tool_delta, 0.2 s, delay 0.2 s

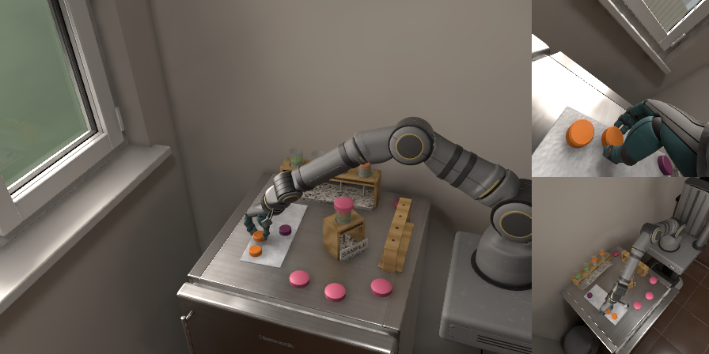R -93 870 1041, 0 100 0, -76 0 65, 29, tips 13 18 104, 18 60 105, 3 60 105. Base. Camera 906, -5 55 83, 100 8 0

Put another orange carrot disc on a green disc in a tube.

R446501424500500508484t501514497i499491498m501494498 B500500500
